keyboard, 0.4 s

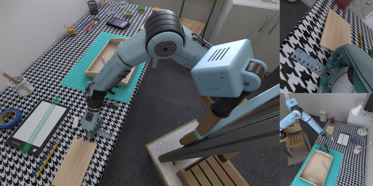R -221 733 291, -1 100 -1, -41 -1 -91, 12, tips 17 27 107, 18 65 108, 6 44 66, -10 41 59, -22 41 53. Camera 729, 0 81 58, 100 0 0

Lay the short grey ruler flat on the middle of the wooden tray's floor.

> r14 x12 middle 0 1 -1
